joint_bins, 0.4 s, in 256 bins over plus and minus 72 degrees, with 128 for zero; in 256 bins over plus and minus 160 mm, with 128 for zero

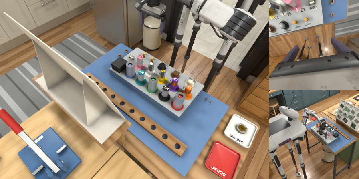R joints -44 109 62 135 57 95 83, 488 -147 1055, 0 0 -100, 0 -100 0, 110. Torso joints 614. Base. Camera 1123 299 1572, -45 -39 -80, -66 75 0

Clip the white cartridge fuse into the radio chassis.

done
